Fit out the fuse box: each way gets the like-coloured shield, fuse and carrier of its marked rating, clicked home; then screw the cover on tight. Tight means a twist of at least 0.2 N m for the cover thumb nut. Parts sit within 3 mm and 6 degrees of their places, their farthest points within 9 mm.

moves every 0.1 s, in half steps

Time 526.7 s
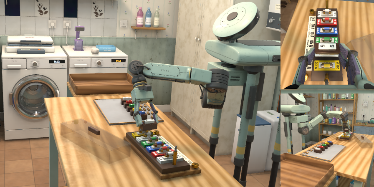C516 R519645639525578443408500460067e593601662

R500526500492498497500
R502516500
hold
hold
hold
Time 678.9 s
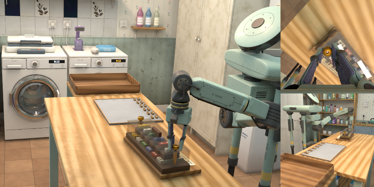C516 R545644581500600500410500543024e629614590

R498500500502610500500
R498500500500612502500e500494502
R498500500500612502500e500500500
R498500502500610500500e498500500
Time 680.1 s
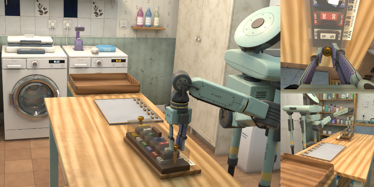C516 R544644581501600500594500535024e629613590

R500498502502610500500
R500498502500610500500e502492504
R500498502500610500500
R500498500500612500500e498504498
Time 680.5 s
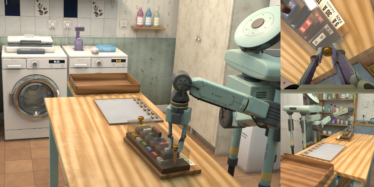C516 R544644581500600499591500459024e629613590

R500498500502610500500e500498500
R500498500500612500500
R500498500500602500500
R500498500500568500500
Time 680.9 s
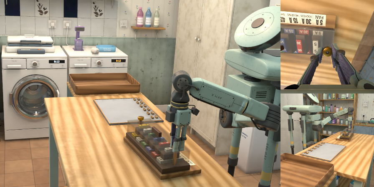C516 R544644582500600500539500408024e629615589

R500498500500528500500
hold
hold
R500498500500458500511
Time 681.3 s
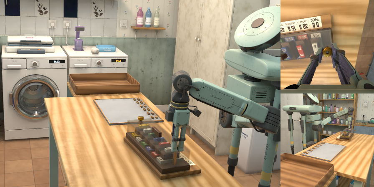C516 R544644582500600500527500404024e628616589

R500498500500414500500e507468514
R500498500500392500500
R500500500500388500500
R500500500500388500500e507478510
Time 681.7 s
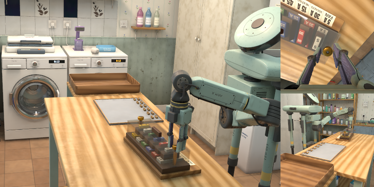C516 R544644582500600500581500441035e630610591

R500500500500388500500e502490504
R500500500500390500500e500500500
R500500500500390500500e500496502
R500500500500388500500e500500500
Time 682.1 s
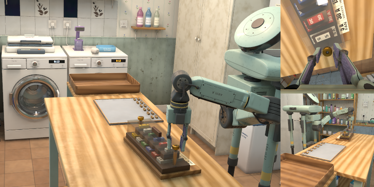C516 R544644582500600500599500515035e630608592

R500500500500390500500e500502498
R500502500500390500500e500500500
R500500500500390500500e500498502
R500500500498390500500e500500500
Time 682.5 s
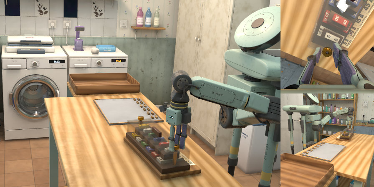C516 R544644582500600501560499580035e630608592

R500498500498388500500e500502498
R500500500500392500500e500500500
R500500500500390500500e500502500
R500500500500388500500e500502500
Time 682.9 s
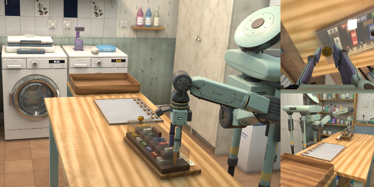C516 R544644582500600500486500599035e630608592

R500500500500390500500e500504498
R500500500500390500500e502500500
R500500500500388500500e502498500
R500500500500390500500e502500500
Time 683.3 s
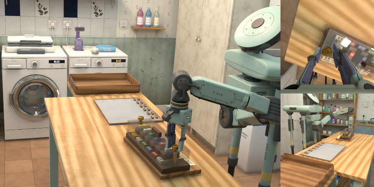C516 R544644582500600501421500561035e630608592

R502500500500388500500e502498502
R500500500500388500500e502498502
R500500500500390500500e500498500
R500500500500390500500e500502498
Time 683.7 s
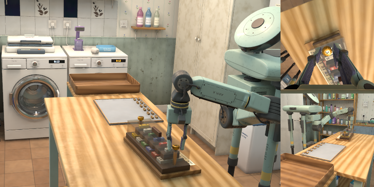C516 R544644582499600500401499487035e631608592

R500500500500390500500e500502500
R500500500500390500500e500500500
R500500500500404500481e498504498
R500500500500478500500
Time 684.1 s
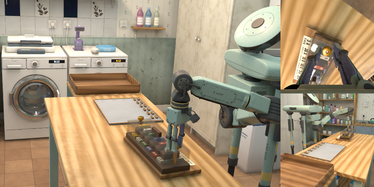C516 R544644582499600500436499423035e631609592

R500502500500556500500e489534485
R500500500500602500500e489530487
R500500500500610500500e496508496
R500500500500612500500
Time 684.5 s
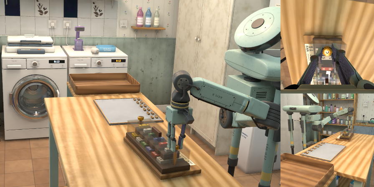C516 R545644582499600500405500468025e630613590

R498500500500610500500e500494502
R498500500500612500500
R498500500500612500490e500494502
R498500500500612500500e498498500
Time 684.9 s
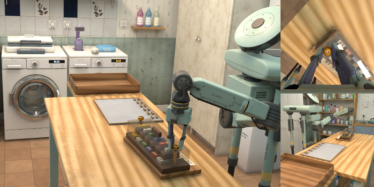C516 R545644582500600500409500542024e629613590

R498500500500612500500e498500500
R498500500500610500500e498496502
R498500500500610500500
R498500500500610500500e500494502
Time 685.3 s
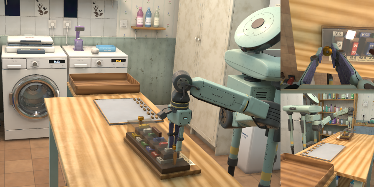C516 R545644581500600500465500594024e629613590

R498500500502612500500
R498500502502610500500e500494502
R498500502502612500500e498494502
R498500502500612500500e498498500
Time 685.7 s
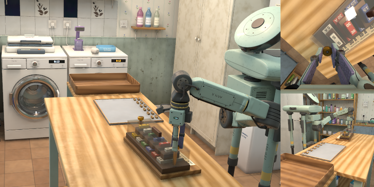C516 R545644581500600500542500591024e629612590

R498500502500610500500e498498500
R498500502500612500500
R498500502500610500500e500494502
R498500502502612500500e500496502
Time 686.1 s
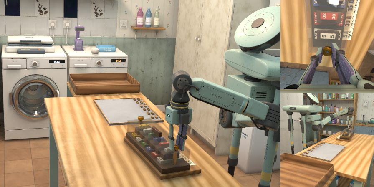C516 R545644581500600500593500535024e629613590

R498498502500610500500e500492504
R500498502500610500500e498500500
R500498502500612500500
R500498502500608500500e500498500
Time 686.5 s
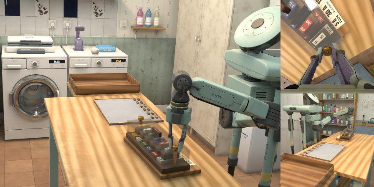C516 R544644581500600499591500460024e629614590

R500498502500610498500e502496502
R500498502500610498500
R500498502500602500500
R500498502500566500500
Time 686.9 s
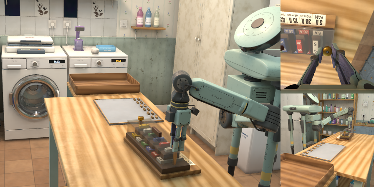C516 R544644581500600499538500408024e628616589

R500498500500526500500
hold
hold
R500498500500458500511
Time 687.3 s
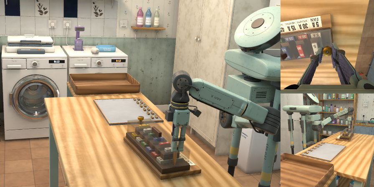C516 R544644581500600499527500404024e628617588

R500498500500414500500
R500498500500390500500e509466513
R500498500500388500500
R502500500500388500500
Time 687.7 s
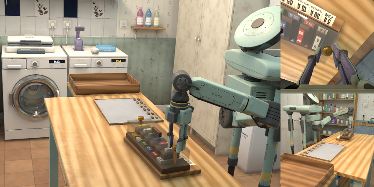C516 R544644582500600499581500441035e629611591

R502500500500390500500
R500500500500392500500e502492504
R500500500500390500500e498504498
R500502500500390500500e500504498
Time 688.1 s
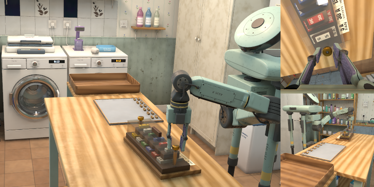C516 R544644582501600500599499516035e630608592

R500500500500390500500e500500500
R500500500500390500500e500500500
R500500500500388500500e500500500
R500500500500390500500e500500500
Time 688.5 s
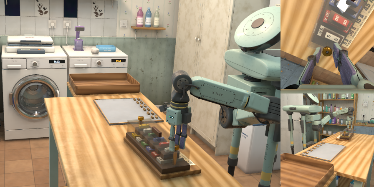C516 R544644581501600501559499581035e630608592

R500500500498390500500e500504498
R500500500498388500500e500500500
R500500500500390500500e502496502
R500500500500392500500e502498502
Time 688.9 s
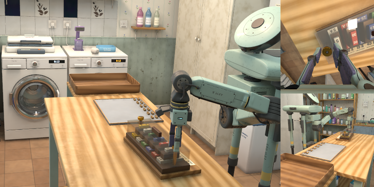C516 R544644582500600500487500599035e630608592

R500500500500388500500e500504498
R500500500500390500500e500504498
R500500500500390500500e502500500
R500500500500390500500e500500500
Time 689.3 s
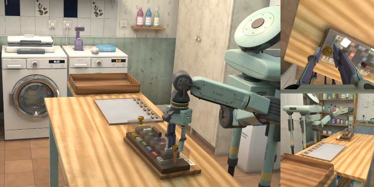C516 R544644581500600501420499561035e630609592

R500500500500390500500e500502500
R500500500500388500500e500500500
R500500500500390500500e500498500
R500500500500390500500e500500500
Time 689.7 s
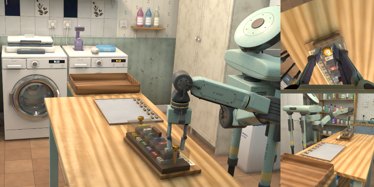C516 R544644582499600500401499488035e631608592

R500500500500390500500e500502500
R500500500500390500500e500496502
R500498500500402500481e496500498
R500500500500476500500
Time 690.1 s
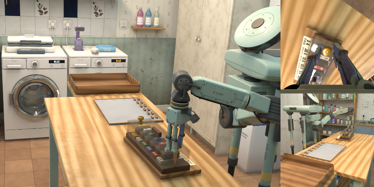C516 R544644582499600500435500424034e631608592

R500502500500554500500
R500502500500602500500
R498500498500610500500e496512494
R498500498500612500500
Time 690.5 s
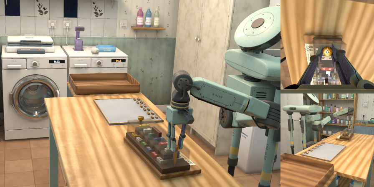C516 R545644582500600500406500467025e630613590

R498500500500612500500e500496502
R498500500500612500500e500498502
R498500500500612500500e498500500
R498500500500612500500e500500500
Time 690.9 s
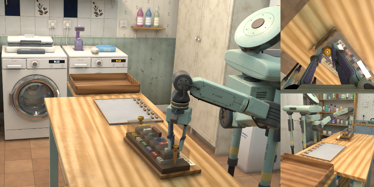C516 R545644582500600500409500542024e629613590

R498500500500612500500
R498500500502610500500e500496502
R498500500502612500500
R498500500500610500500e500494502
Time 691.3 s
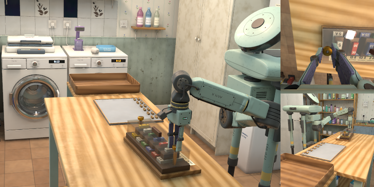C516 R545644581501600500465500594024e629613590

R498500502500612502500e500494502
R498500502502610502500e500500500
R498500502502612500500e500500500
R498500502502610500500
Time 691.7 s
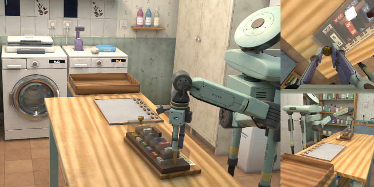C516 R545644581500600500541500591024e629613590

R498500502502612500500e500494502
R498498502502610500500
R500498502502610500500e500494502
R500498502502612500500e500496502
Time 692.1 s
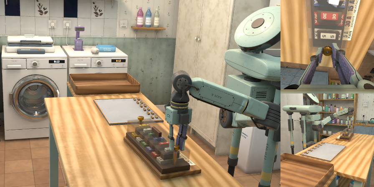C516 R544644581500600500593500536024e629613590

R500498502500612500500
R500498502500608500500e498500500
R500498502500610500500e500500500
R500498502500610500500e500494502
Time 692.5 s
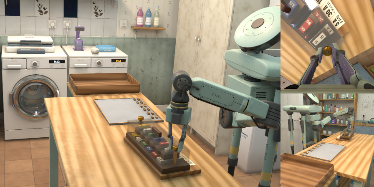C516 R544644581500600499592500461024e629613590

R500498502500612500500e500500500
R500498502500610500500
R500498500500604498500
R500498500500568498500
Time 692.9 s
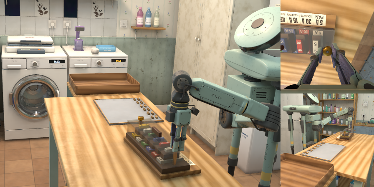C516 R544644582500600499539500408024e628616589

R500498500500528500500
hold
hold
R500498500500456500511
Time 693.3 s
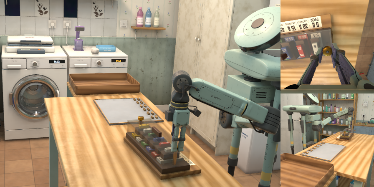C516 R544644582500600499527500404024e628617589

R500498500500414500500e509470511
R500498500500390500500
R502498500500388500500
R502500500500390500500
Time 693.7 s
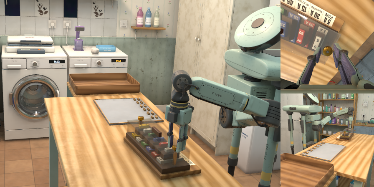C516 R544644582500600500581500441036e630611591

R500500500500388500500e505484508
R498500500500390500500e500498502
R500500500500392500500e498504498
R500500500500388500500e500498500
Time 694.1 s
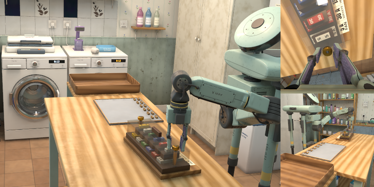C516 R544644582501600500599499515035e630609592

R500500500500388500500e502498500
R500500500500390500500e500500500
R500500500500390500500e500502500
R500500500498388500500e500502500
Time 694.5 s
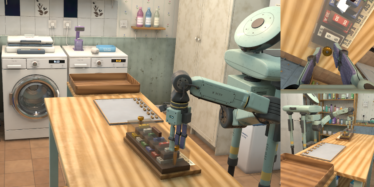C516 R544644582500600501559499581035e630608592

R500500500498392500500e500500500
R500500500500390500500e500504498
R500500500500390500500e502500500
R500500500500390500500e502500500
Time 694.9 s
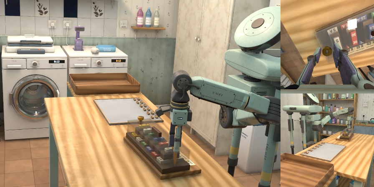C516 R544644582500600501487500599035e630609592

R500500500500388500500e502500500
R500500500500390500500e502498502
R500500500500392500500e502498502
R500500500500390500500e502500500
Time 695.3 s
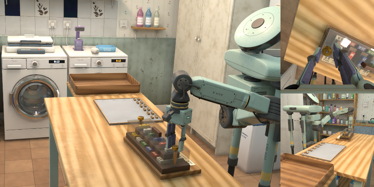C516 R544644582500600501420499561035e630608592

R500500500500390500500e500502498
R500500500500390500500e500502500
R500500500500390500500e500500500
R500500500500388500500e500500500
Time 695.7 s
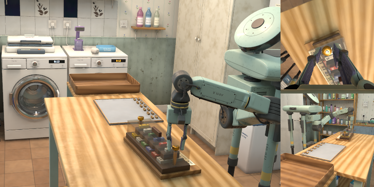C516 R544644582499600500401499488035e631609592

R500500500500388500500e500502498
R500500500500390500500e498504498
R500500500500404500481
R500500500500480500500e498506498
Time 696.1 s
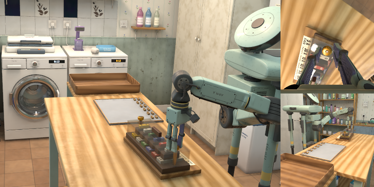C516 R544644582499600500436499424035e631608592

R500500500500558500500
R500500500500604500500
R500500500500614500500e493518490
R498500498500616500500e496508496
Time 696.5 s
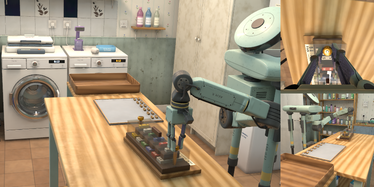C516 R545644582500600500405500470025e630613590

R498500498500614500500e496508496
R498500498500614500500e498500500
R498500500500616500500e500498500
R498500500500616500490e500492504
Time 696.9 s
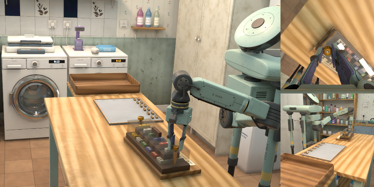C516 R545644582500600500412500548024e629613590

R498500500500614500500
R498500500500616500500e500496502
R498500500500616500500e498498500
R498500500500614500500e500494502
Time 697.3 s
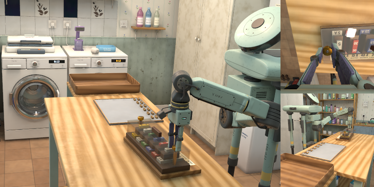C516 R545644581500600500474500596024e629613590

R498500500502616500500e498500500
R498500502502616500500e496504498
R498500502502614500500e498498500
R498500502502618500500e498498500
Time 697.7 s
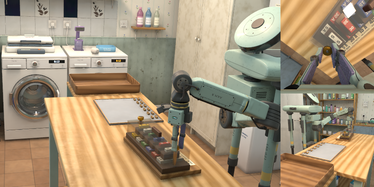C516 R545644581500600500552500585024e629613590

R498500502502616500500e500492502
R498500502502618500500
R498500502502608500500e498496502
R500500502502584498500
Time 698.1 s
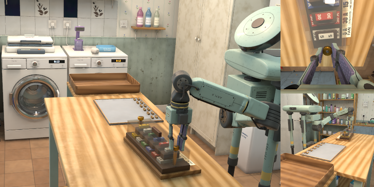C516 R544644581500600500597500523024e629613590

R500498502500558498500e500496502
R500500500500490500500
hold
hold
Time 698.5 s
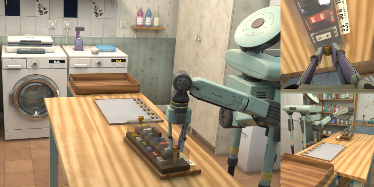C516 R544644581500600500599500513024e629612591

hold
hold
R500500500500508500500
R500500500500518500500
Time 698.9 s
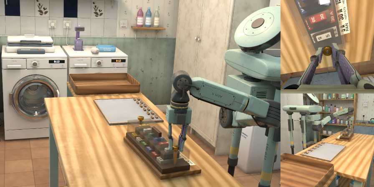C516 R544644581500600500599500511024e629612591

R500500500500526500500
R500500500500526500500
R500500500500522500500
R500500500500514500500
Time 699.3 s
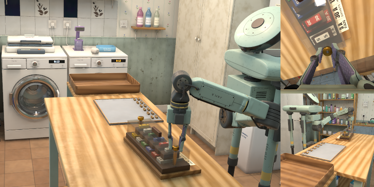C516 R544644581500600500600500496024e629613590

R500500500500512500500
R500500498500510500500
R500500498500510500500
R500500498500510500500
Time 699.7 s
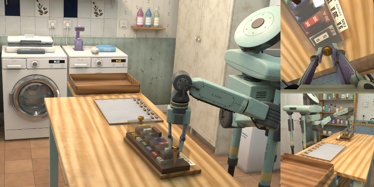C516 R544644581500600500600500490024e629614590

R500500498498512500500
R500500498498510500500
R500500498500510500500e502490504
R500500498500510500500e502486506
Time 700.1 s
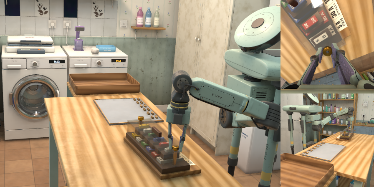C516 R544644582500600500599500484024e629613590

R500500498500510500500e502486506
R500500498500512500500e502492504
R500500498500516500500
R500500498498522500500
